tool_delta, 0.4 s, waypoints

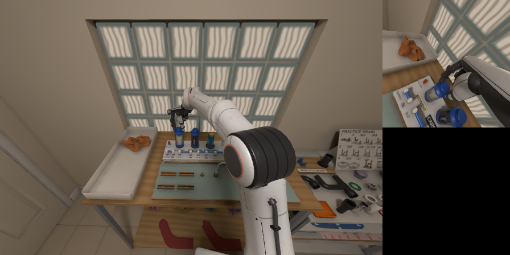R -78 497 682, -1 100 1, -48 -2 88, 2, tips 0 51 176, 41 85 178, 9 63 98, -14 59 88, -31 57 80. Base. Camera 697, 0 58 81, 100 0 0

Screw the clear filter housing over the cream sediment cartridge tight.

R500500500500500500498t515501499i490499498m500500500r500500500l500500500 B500500500
